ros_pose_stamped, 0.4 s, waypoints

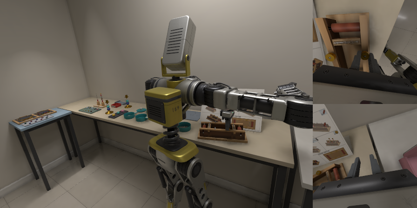R 439 -396 218, 70 12 -70, 18 -98 0, 29. L 320 -152 92, 0 0 -100, -97 -23 0, 22. Base. Camera -583 -589 592, 60 74 -31, 75 -65 -11
right_pose: {position: {x: 0.4392, y: -0.3962, z: 0.2185}, orientation: {x: -0.919, y: -0.083, z: -0.384, w: 0.033}}
right_gripper: {position: 0.0287}
left_pose: {position: {x: 0.3197, y: -0.1525, z: 0.0923}, orientation: {x: 0.783, y: -0.622, z: -0.001, w: 0.002}}
left_gripper: {position: 0.0224}
base: {forward: 0.0000, left: 0.0000, turn_left: 0.000}

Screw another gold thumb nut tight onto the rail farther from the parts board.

left_pose: {position: {x: 0.3196, y: -0.1524, z: 0.0923}, orientation: {x: 0.981, y: -0.192, z: -0.001, w: 0.003}}
left_gripper: {position: 0.0334}
base: {forward: -0.0001, left: 0.0000, turn_left: 0.000}
